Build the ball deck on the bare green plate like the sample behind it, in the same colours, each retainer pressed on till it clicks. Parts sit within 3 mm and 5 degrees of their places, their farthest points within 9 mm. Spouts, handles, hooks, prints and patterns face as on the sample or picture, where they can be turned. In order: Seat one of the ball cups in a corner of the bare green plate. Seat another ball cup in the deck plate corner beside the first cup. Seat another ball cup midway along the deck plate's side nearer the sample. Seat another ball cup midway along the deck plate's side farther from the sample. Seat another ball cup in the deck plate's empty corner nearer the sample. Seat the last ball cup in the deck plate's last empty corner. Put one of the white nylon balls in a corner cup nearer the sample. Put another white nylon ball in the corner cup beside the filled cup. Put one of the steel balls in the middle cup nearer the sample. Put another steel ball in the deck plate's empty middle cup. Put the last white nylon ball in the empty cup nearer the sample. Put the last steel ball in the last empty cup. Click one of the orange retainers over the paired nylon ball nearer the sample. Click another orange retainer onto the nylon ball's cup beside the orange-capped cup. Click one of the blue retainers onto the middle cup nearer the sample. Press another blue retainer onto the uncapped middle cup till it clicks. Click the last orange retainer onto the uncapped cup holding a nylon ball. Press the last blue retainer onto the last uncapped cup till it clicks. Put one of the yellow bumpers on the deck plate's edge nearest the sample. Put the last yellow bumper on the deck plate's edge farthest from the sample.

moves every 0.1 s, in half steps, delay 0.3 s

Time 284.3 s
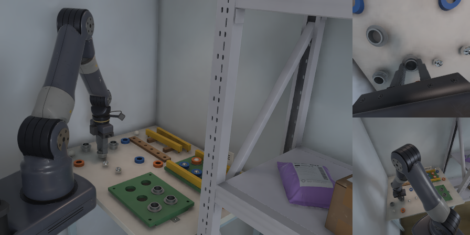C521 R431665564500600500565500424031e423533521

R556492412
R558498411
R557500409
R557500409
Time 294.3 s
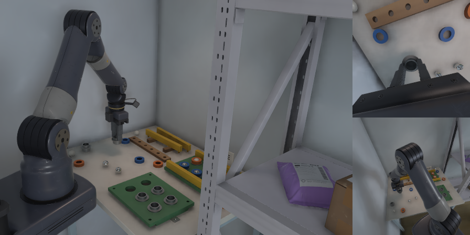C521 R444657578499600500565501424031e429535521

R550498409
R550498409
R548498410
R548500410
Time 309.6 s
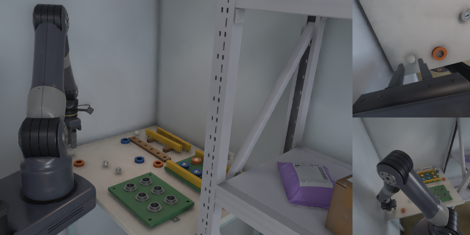C521 R399662566500600499565499424037e405532521

hold
R501510497
R498532497
R498542497
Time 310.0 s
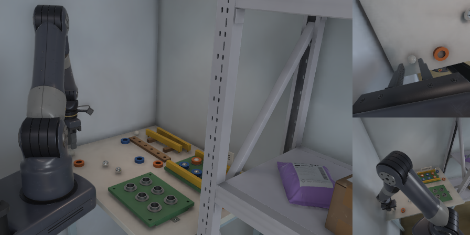C521 R398663566500600500565500424037e405533521

R501536497
R501520497
R501508497
hold
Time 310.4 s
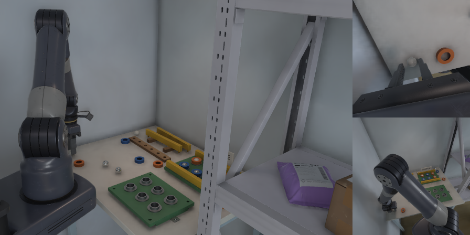C521 R398670566500600500565500424037e404536525

R502498499
hold
hold
hold
R501498497
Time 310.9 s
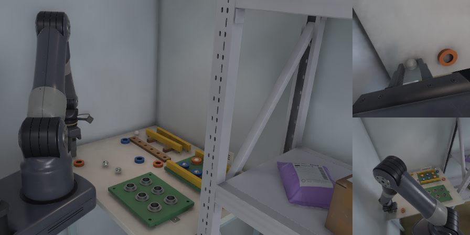C521 R398672566500600500565500424037e404538528

hold
hold
hold
R502498499500500500463
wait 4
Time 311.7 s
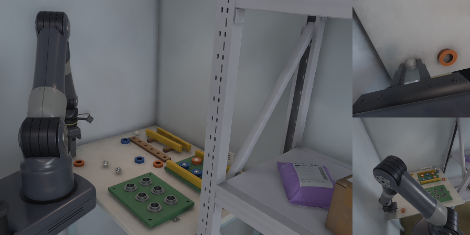C521 R398672566500600500565500424027e404538527

hold
R502482496
R507454493
R523438480
R548436461
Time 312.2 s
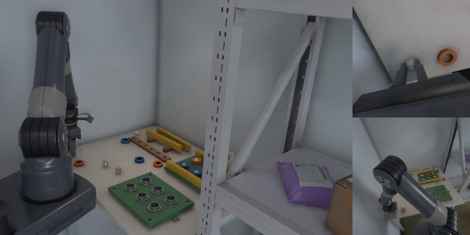C521 R398671566500600500565500424023e404538527

R571450445
R585472436
R589490431
R589498431
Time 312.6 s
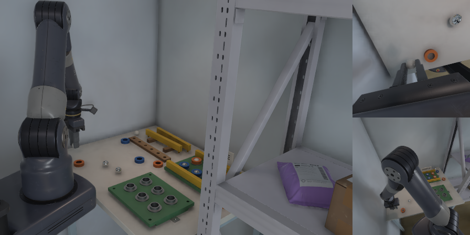C521 R405659560500600500565500424023e408530517

R589500431
R591500432
R591500432
R589500431
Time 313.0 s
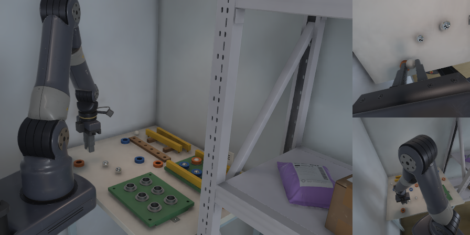C521 R424656546499600500565501424023e417524507

R589500431
R591500432
R593500430
R590500430
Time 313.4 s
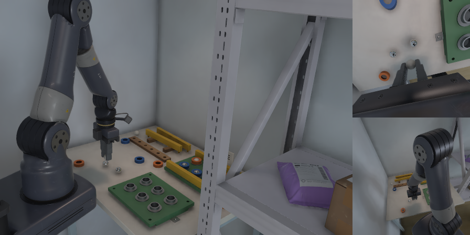C521 R443656531499600500565501424023e426522499

R589500431
R589500431
R591500432
R593502430
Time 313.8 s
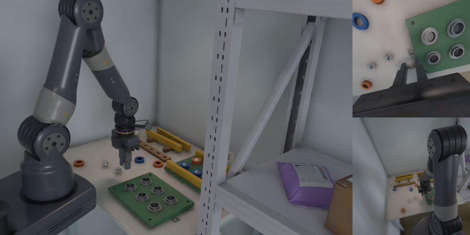C521 R463656516499600501565501424023e436522491

R590502430
R590502430
R586506435
R578512440
